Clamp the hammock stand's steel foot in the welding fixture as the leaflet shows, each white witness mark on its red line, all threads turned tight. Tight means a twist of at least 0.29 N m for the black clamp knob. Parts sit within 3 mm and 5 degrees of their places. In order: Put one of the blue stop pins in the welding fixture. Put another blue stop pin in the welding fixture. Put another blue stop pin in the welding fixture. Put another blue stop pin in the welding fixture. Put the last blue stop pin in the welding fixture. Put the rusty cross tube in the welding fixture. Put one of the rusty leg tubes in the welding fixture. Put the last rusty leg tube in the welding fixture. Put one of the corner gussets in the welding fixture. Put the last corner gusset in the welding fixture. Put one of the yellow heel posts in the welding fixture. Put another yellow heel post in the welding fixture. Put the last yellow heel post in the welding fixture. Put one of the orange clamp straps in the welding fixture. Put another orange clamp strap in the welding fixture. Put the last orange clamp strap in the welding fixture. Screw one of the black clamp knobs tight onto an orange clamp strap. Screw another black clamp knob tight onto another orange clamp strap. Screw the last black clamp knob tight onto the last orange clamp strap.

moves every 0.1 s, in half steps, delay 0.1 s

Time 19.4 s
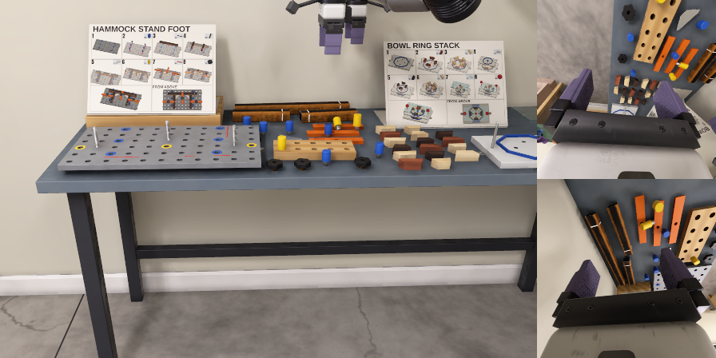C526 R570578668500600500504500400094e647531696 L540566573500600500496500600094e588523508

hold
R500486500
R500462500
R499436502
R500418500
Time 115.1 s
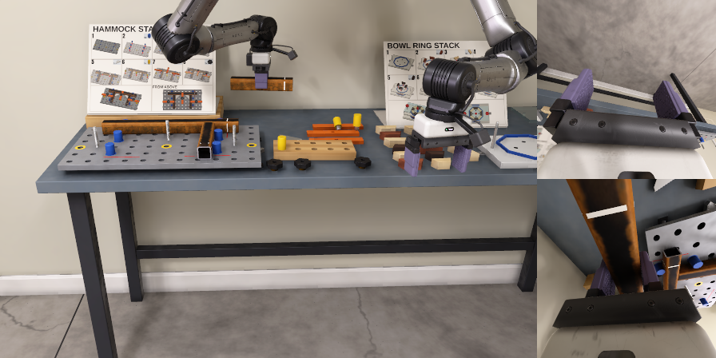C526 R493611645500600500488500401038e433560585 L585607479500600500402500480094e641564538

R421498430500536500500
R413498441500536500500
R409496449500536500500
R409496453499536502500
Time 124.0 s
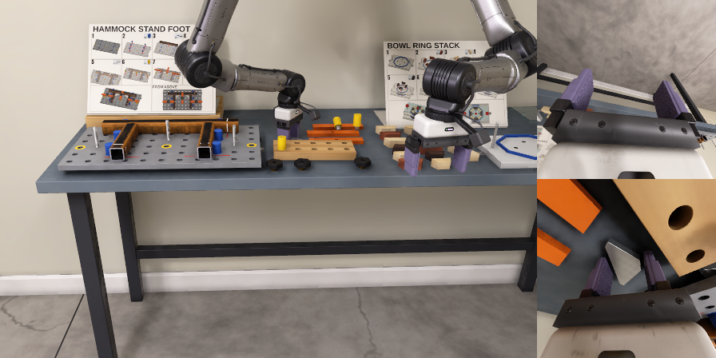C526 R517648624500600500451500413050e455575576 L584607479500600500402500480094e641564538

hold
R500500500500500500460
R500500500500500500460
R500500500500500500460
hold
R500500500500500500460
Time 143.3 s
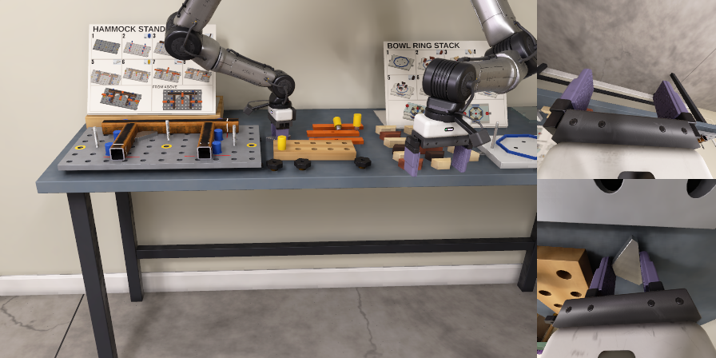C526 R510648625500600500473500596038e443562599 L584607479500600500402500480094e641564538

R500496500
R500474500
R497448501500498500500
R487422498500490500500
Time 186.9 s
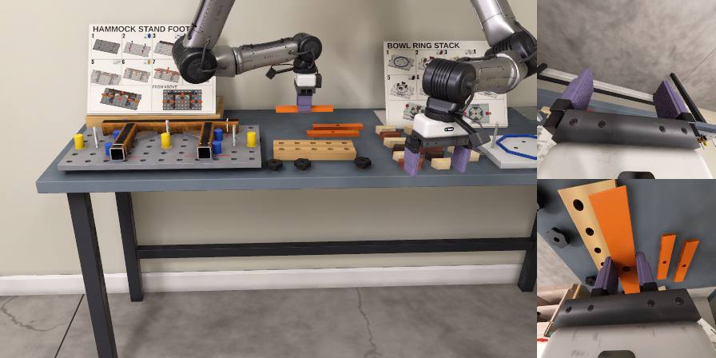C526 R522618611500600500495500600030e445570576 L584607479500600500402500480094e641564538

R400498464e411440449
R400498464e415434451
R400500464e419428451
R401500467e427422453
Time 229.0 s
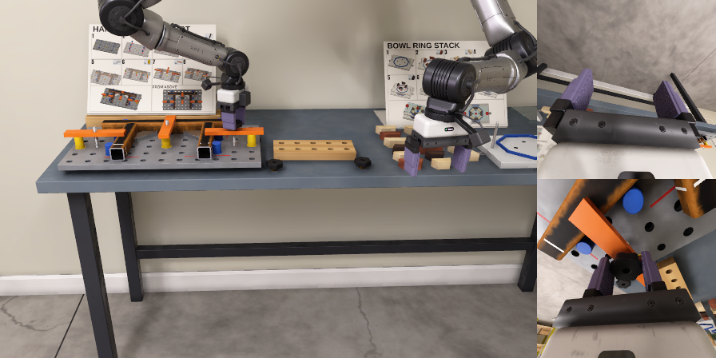C526 R476625595500600500560500580046e414539561 L584607479500600500402500480094e641564538

R500500500500572500490
R501500498500530500490
R501500498500508500490
R500500500498502499490
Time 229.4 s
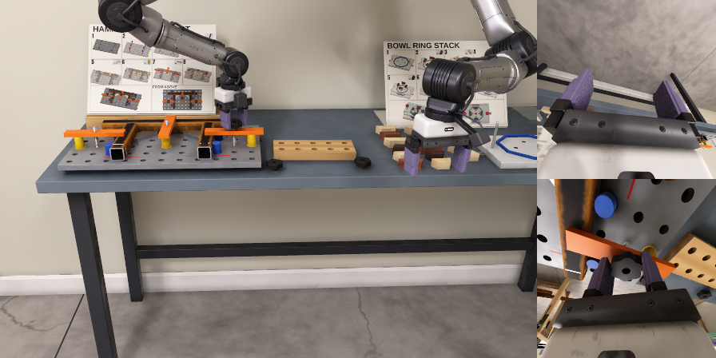C526 R476625595500600500582500558044e413538563 L584607479500600500402500480094e641564538

R500500500498502499490
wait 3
R500500500500500500512
hold
hold
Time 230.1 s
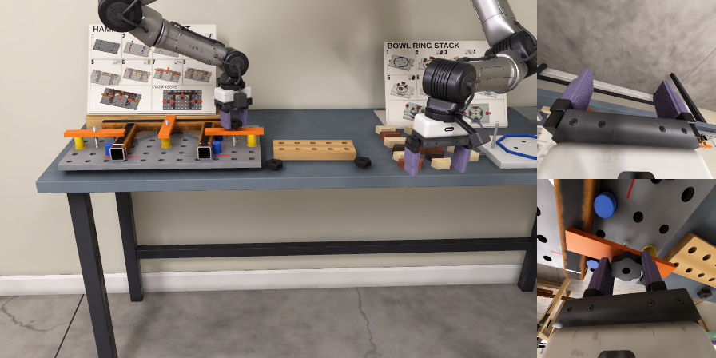C526 R476625595500600500582500558044e413538563 L584607479500600500402500480094e641564538

hold
hold
hold
R501488498
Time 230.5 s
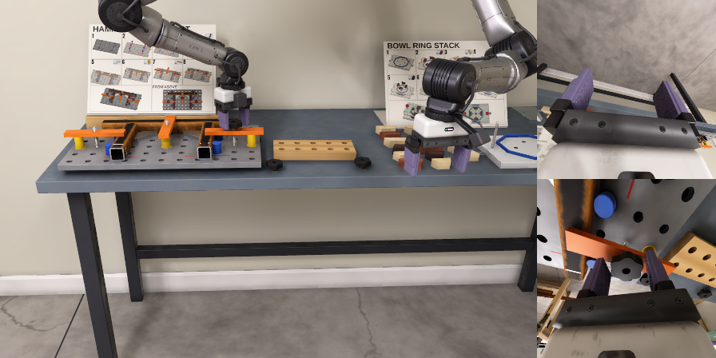C526 R476625595500600500582500558056e413538563 L584607479500600500402500480094e641564538

R501464498
R520454496500500500508
R552464490500496500500e515526501
R586480484500494500500e537562507
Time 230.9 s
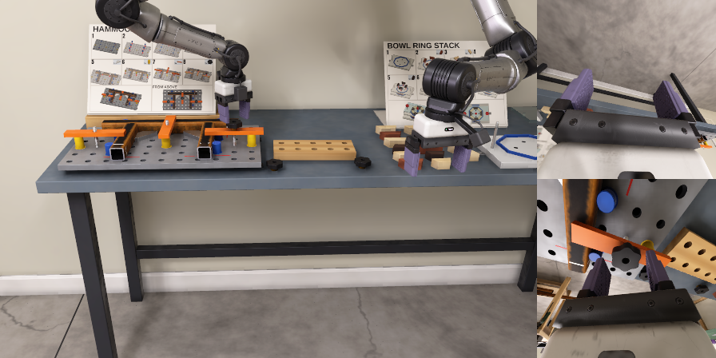C526 R479618594500600500582500558056e413538563 L584607479500600500402500480094e641564538

R604492480500494500500e553580515
R606498479500492500500e565586517
R606500479500492500500e573586514
R608500480500492500500e583586512
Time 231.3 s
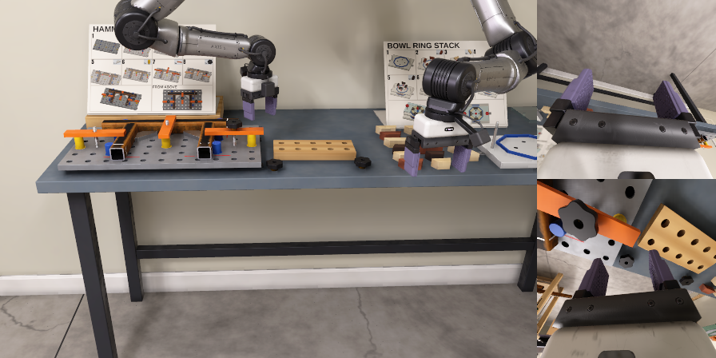C526 R498616590500600500579500562064e422551565 L584607479500600500402500480094e641564538

R608500480500492500500e589580508
R606500479500494500500e595574507
R606500479500494500500e599566502
R605500481500492500500e603558499
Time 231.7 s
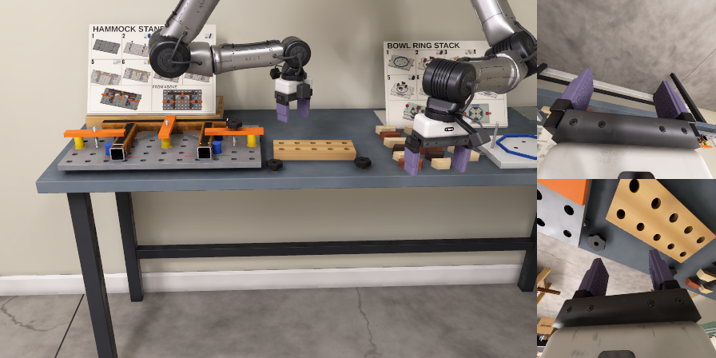C526 R524616585500600500575500566064e447572567 L584607479500600500402500480094e641564538

R606500479500492500500e606550499
R606500479500492500500e606544497
R608500480500492500500e609536496
R604512480500494500500e602528492
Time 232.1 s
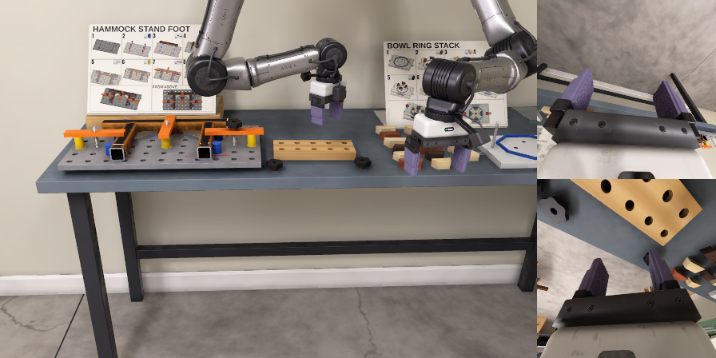C526 R547616580500600500571500571064e470582566 L584607479500600500402500480094e641564538

R594532482500494500500e589518491
R574558485e565510490
R549582491501496498500
R525584495
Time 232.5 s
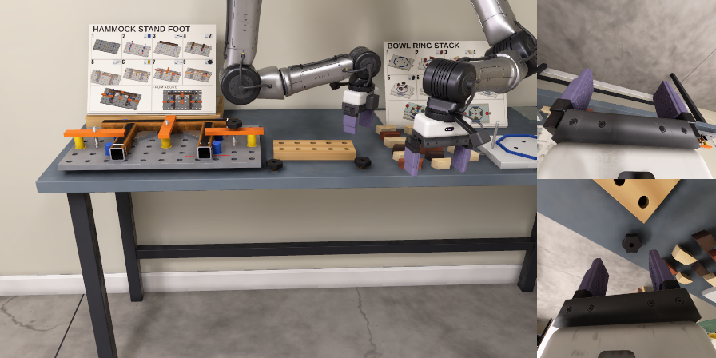C526 R566625576499600500568500574064e486585564 L585607479500600500402500480094e641564538

R507568499
R500542500
R497518501
hold
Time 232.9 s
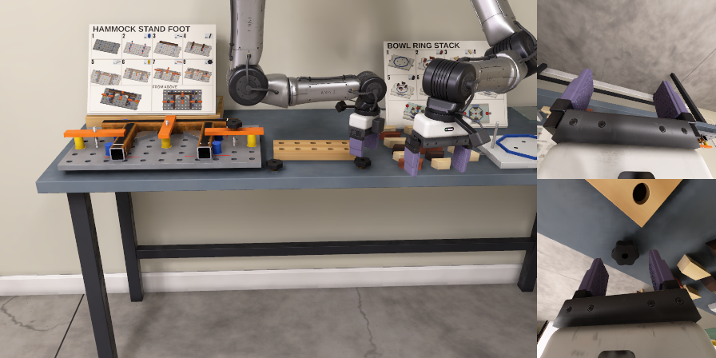C526 R568638576500600500567500574064e487585564 L584607479500600500402500480094e641564538

hold
hold
R502512496
R501526494
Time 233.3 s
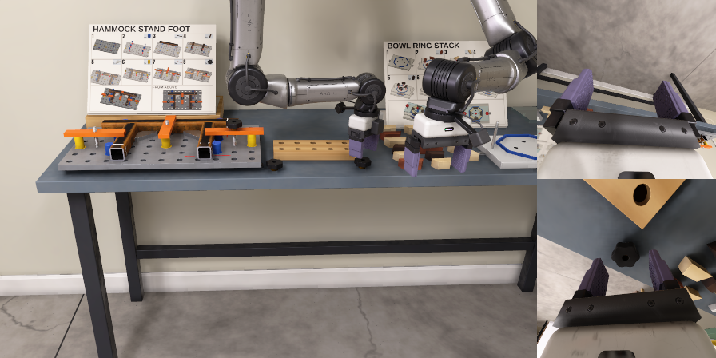C526 R567638576500600500567500574064e487585564 L584607479500600500402500480094e641564538

R501534494
R501534498
R500524500
R500514500
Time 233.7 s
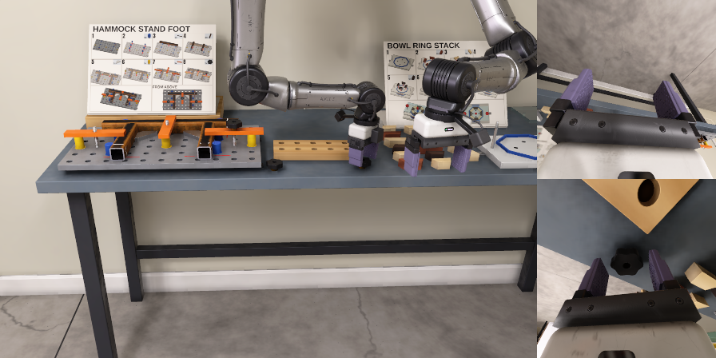C526 R568645575500600500567500574064e488585564 L584607479500600500402500480094e641564538

hold
hold
R499500502498500499460
R499500502498500499460
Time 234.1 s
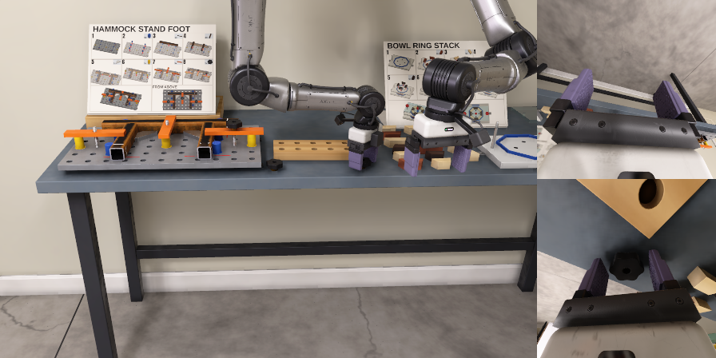C526 R568646575500600500567500574064e488585564 L584607479500600500402500480094e641564538

R500500500500500500460
hold
hold
R500500500500500500460
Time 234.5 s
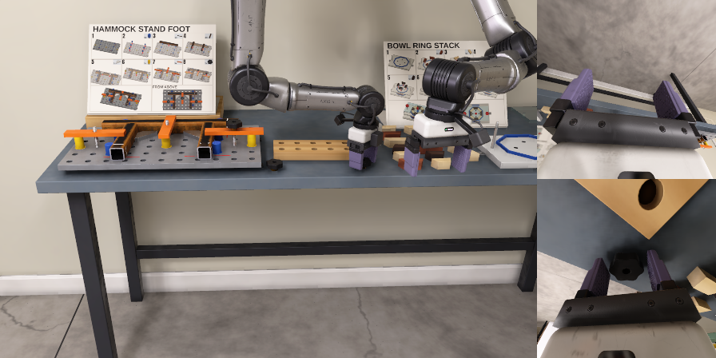C526 R568646575500600500567500574050e488585564 L584607479500600500402500480094e641564538

R500500500500500500460
R500500500500500500490
R500496500500500500490
R499474502500500500490e496500494
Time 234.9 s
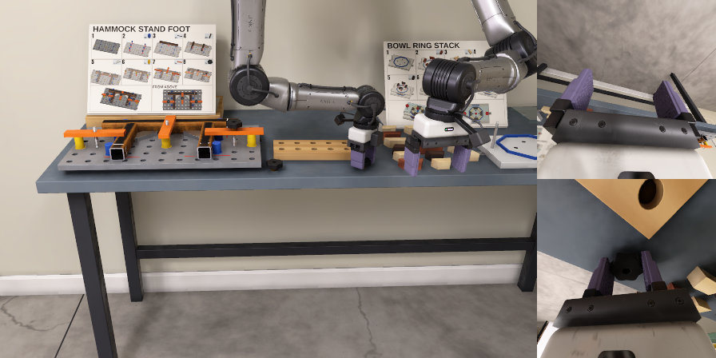C526 R568646575500600500567500574044e488585564 L584607479500600500402500480094e641564538

R496448500e490500493
R486422502e482500496
R472408506499498502500
R450410511499494502500
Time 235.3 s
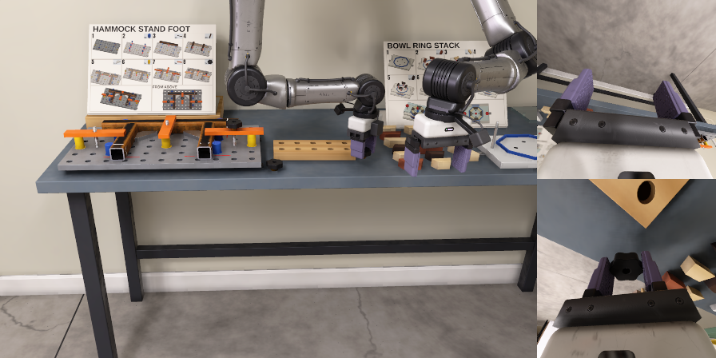C526 R566636575501600500567500574044e485585563 L585607479500600500402500480094e641564538

R433422514500492500500
R413442517500490500500
R401462520501490503500
R394480521501488503500e403470488
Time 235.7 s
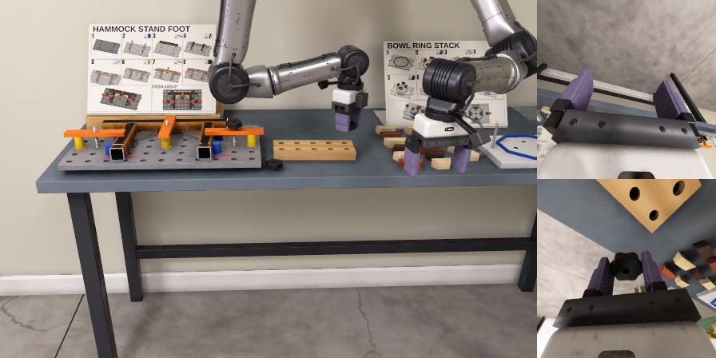C526 R550618579501600500562500578044e468581564 L585607479500600500402500480094e641564538

R392492520500488500500e399462484
R392498520500488500500e398452485
R391500522500490500500e401446489
R391500522500490500500e403438488
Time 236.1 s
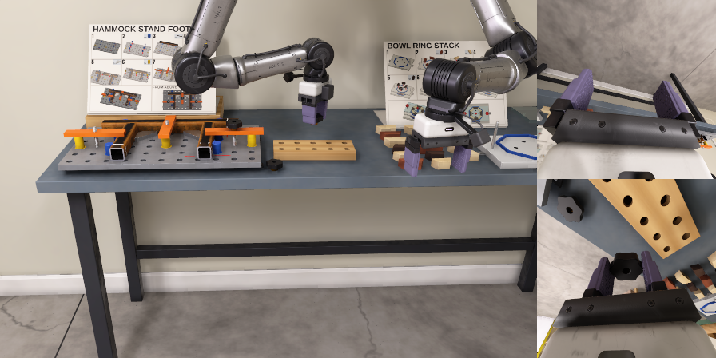C526 R527616583500600500555500583044e446571561 L584607479500600500402500480094e641564538

R392500520500488500500
R394500521500488500500
R394500521499488502500
R394500521499488502500
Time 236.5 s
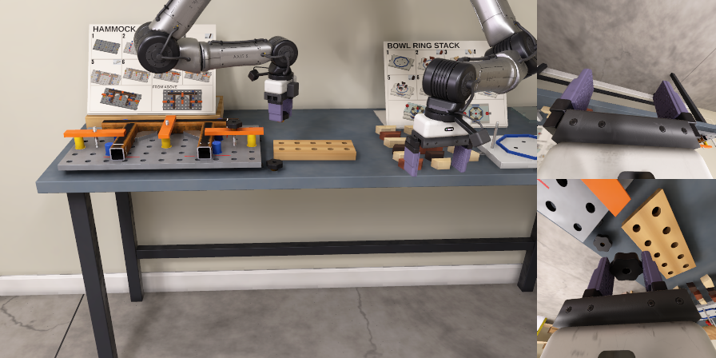C526 R504616588500600500548500588044e426556559 L584607479500600500402500480094e641564538

R394500521502490501500
R392500520502490501500e440416482
R392500520500488500500e449416481
R395500519500488500500e456418485
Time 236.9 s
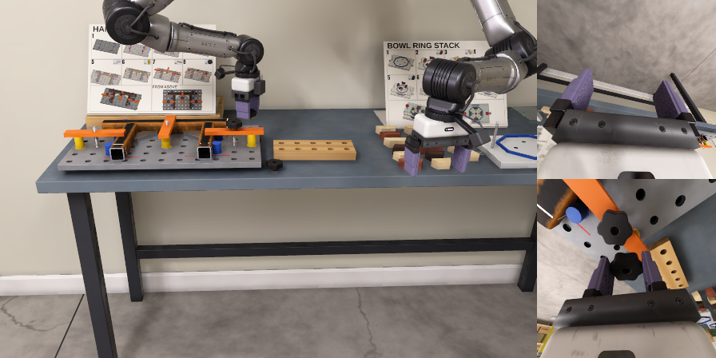C526 R480616593500600500541500591044e413538556 L584607479500600500402500480094e641564538

R394500521500488500500e462422490
R394500521500490500500e469428491
R391498522500490500500
R394500521500488500500
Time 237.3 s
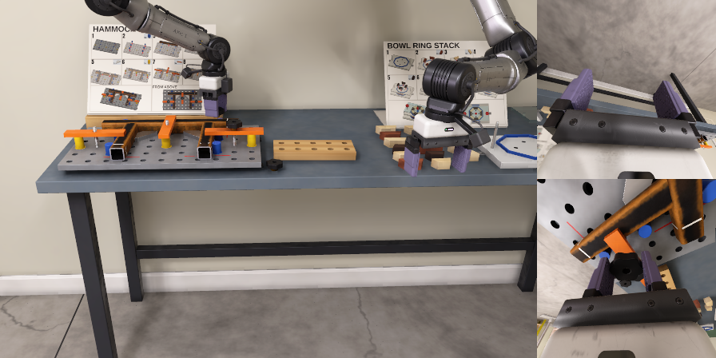C526 R460616597500600500533500594044e407525554 L584607479500600500402500480094e641564538

R394502521500488500500
R396506520500490500500
R402508518502490501500
R424512514502492501500
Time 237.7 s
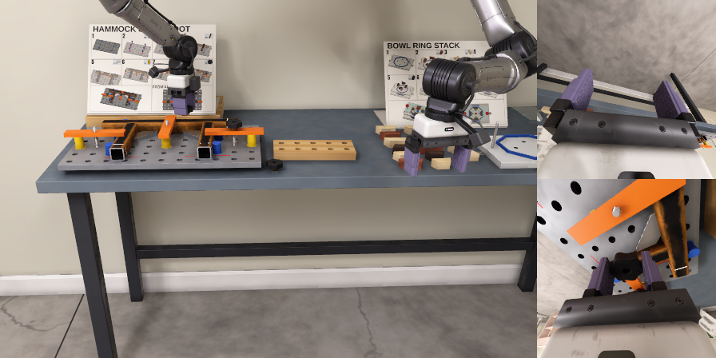C526 R437617602500600500525500597044e404514554 L584607479500600500402500480094e641564538

R451516509499494502500
R478512505
hold
R498500499
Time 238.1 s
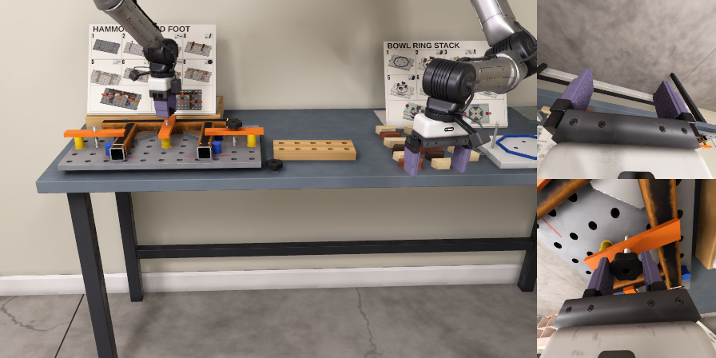C526 R425620605500600500521500598044e404513554 L585607479500600500402500480094e641564538

hold
hold
R502506501
R502514501
R502516501
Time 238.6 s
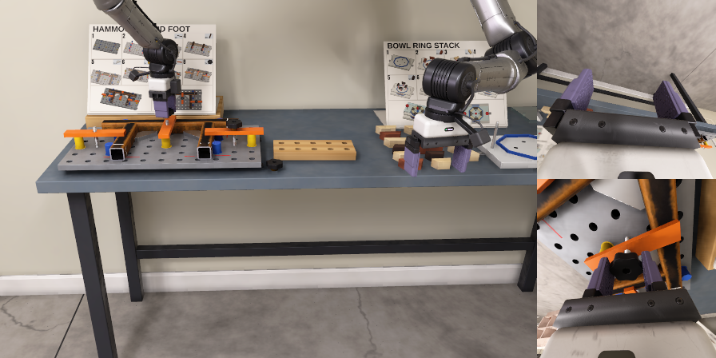C526 R425621605500600500521500598044e404514554 L584607479500600500402500480094e641564538

R502514501
R502514501
R500512500500506500500
R498506499500546500500
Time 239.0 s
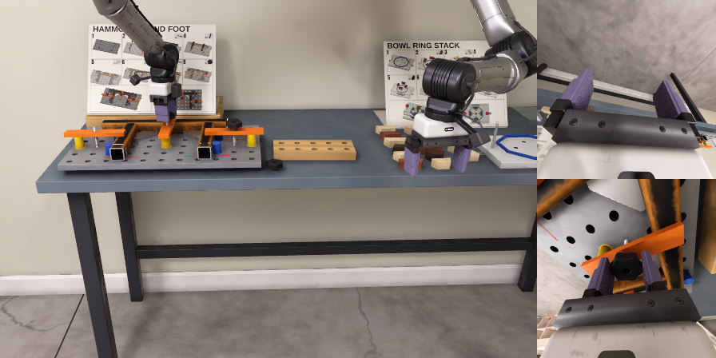C526 R426624605500600500521500598044e404517555 L584607479500600500402500480094e641564538

R500504500500588500500
R500504500500608500500
R500504500500610500500e500502500
R500504500500612500500
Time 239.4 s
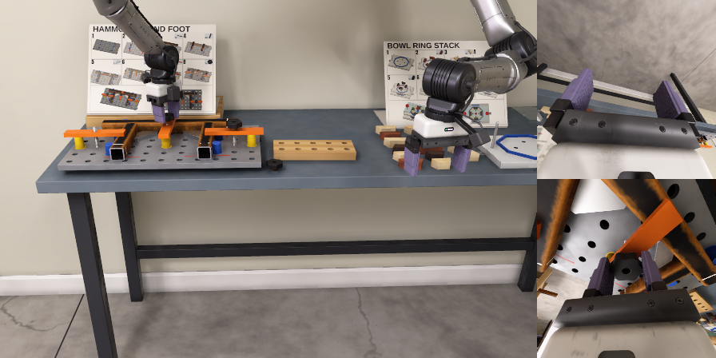C526 R426624605500600500575500566044e404516556 L584607479500600500402500480094e641564538

R500504500500604500500
R500504500500566500500
R500504500500526500500
hold
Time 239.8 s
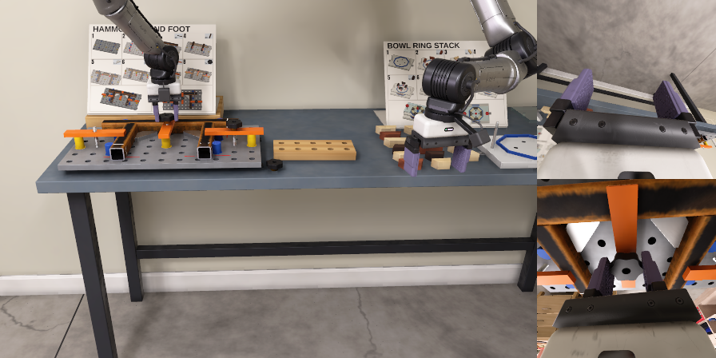C526 R426624605500600500599500515044e404516556 L584607479500600500402500480094e641564538

hold
R500504500500500500510
R500504500500500500505
hold
hold
